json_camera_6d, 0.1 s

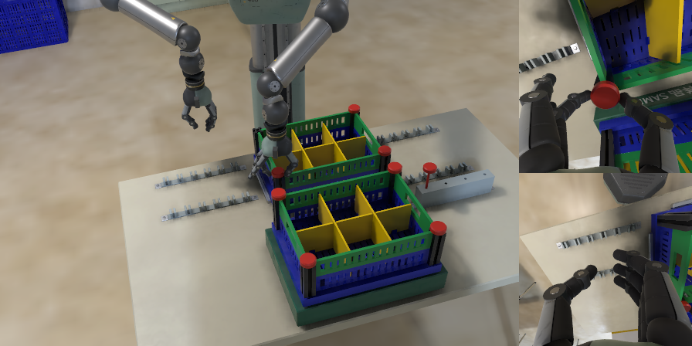R -193 -164 1870, 6 76 65, 99 -11 3, 24, tips 0 -22 145, 23 20 147, 0 20 147, -23 19 147. L 58 -2 1765, 5 75 66, 99 4 -13, 38, tips 0 28 144, 23 -78 145, 0 -27 147, -23 -85 143. Base. Camera 1314, -6 -76 -65
{"right": {"position": [-0.193, -0.164, 1.870], "rotation": [-0.096, -0.642, 0.761, 0.993, -0.110, 0.032], "gripper": 0.024, "thumb": [0.000, -0.022, 0.145], "index": [0.023, 0.020, 0.147], "middle": [0.000, 0.020, 0.147], "ring": [-0.023, 0.019, 0.147]}, "left": {"position": [0.058, -0.002, 1.765], "rotation": [0.123, -0.660, 0.741, 0.991, 0.041, -0.128], "gripper": 0.038, "thumb": [0.000, 0.028, 0.144], "index": [0.023, -0.078, 0.145], "middle": [0.000, -0.027, 0.147], "ring": [-0.023, -0.085, 0.143]}, "base": [0.000, 0.000, 0.000]}

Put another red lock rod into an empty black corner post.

{"right": {"position": [-0.193, -0.164, 1.870], "rotation": [-0.096, -0.642, 0.761, 0.993, -0.109, 0.033], "gripper": 0.024, "thumb": [0.000, -0.022, 0.145], "index": [0.023, 0.021, 0.146], "middle": [0.000, 0.019, 0.146], "ring": [-0.023, 0.019, 0.147]}, "left": {"position": [0.058, -0.009, 1.758], "rotation": [0.124, -0.661, 0.740, 0.991, 0.042, -0.128], "gripper": 0.040, "thumb": [0.000, 0.030, 0.144], "index": [0.023, -0.081, 0.144], "middle": [0.000, -0.029, 0.146], "ring": [-0.023, -0.087, 0.142]}, "base": [0.000, 0.000, 0.000]}
